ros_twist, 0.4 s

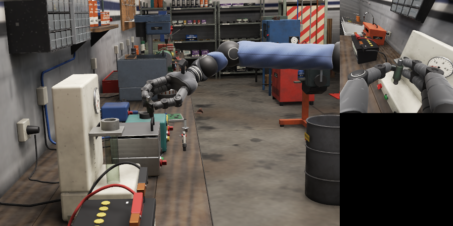R 838 137 343, 1 95 -32, 96 8 27, 27, tips 0 -25 176, 15 25 177, -15 25 177. Camera -262 1122 614, 71 -68 -20, -70 -72 -3

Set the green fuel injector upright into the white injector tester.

twist: {linear: {x: 0.039, y: 0.140, z: 0.070}, angular: {x: 0.52, y: 0.21, z: -0.30}}
gripper: {position: 0.013}
thumb: {thumb_x: 0.000, thumb_y: 0.000, thumb_z: 0.000}
index: {index_x: 0.000, index_y: 0.000, index_z: 0.000}
middle: {middle_x: 0.000, middle_y: 0.000, middle_z: 0.000}
